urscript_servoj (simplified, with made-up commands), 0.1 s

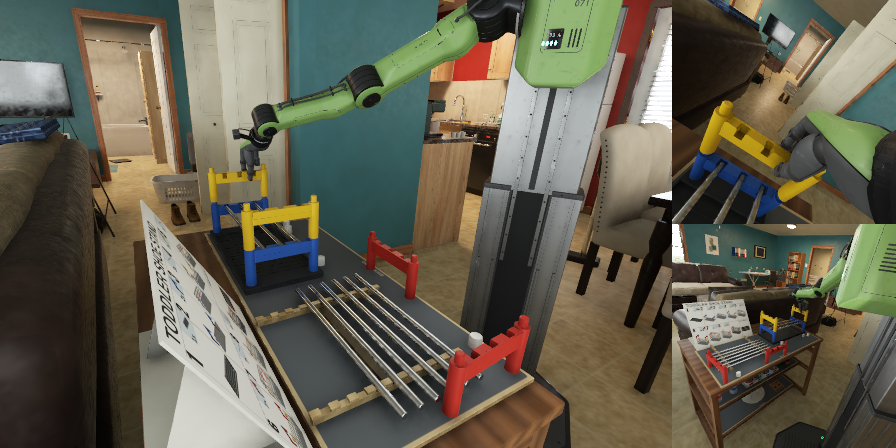R joints 24 53 32 -68 91, 302 -774 202, -8 -15 -99, -48 -86 17, 12, tips 15 38 125, 22 65 127, 2 65 130, -10 40 66. Torso joints 859. Base. Camera 1103 18 441, -81 -48 -34, -51 86 3
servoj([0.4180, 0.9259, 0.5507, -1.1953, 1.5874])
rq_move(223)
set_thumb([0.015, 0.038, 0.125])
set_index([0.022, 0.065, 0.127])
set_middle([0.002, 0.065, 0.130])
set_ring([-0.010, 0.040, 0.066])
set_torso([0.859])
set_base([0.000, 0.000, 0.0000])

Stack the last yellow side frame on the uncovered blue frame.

servoj([0.4141, 0.9268, 0.5574, -1.2000, 1.5899])
rq_move(255)
set_thumb([0.017, 0.064, 0.115])
set_index([0.021, 0.052, 0.123])
set_middle([0.004, 0.054, 0.127])
set_ring([-0.010, 0.040, 0.067])
set_torso([0.854])
set_base([0.000, 0.000, -0.0002])
